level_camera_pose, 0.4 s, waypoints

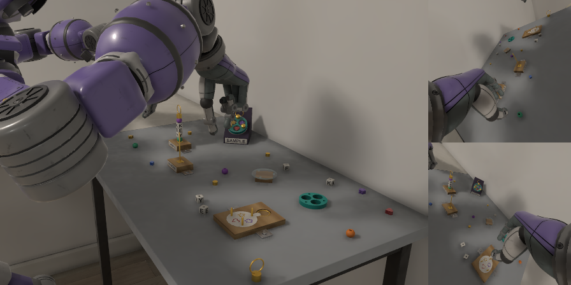R 13 224 719, 0 100 0, 63 0 78, 14, tips 16 26 124, 16 66 124, 6 43 72, -10 40 64. L -208 311 1113, 1 100 0, -97 1 26, 29, tips 15 -25 124, 23 -68 125, 6 -69 125, -10 -40 66. Base. Camera 1214, 0 34 94, 100 0 0
R503556430500600500563500578014t500500500i500500500m500500500r500500500 L448578528501600500403501526029t500500500i500500500m500500500r500500500 B500500500

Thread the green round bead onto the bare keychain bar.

R503556430500600500563500578023t499494501i499507501m500500502r500500502 L444594529501600500408501539031t500502500i500499501m500499501
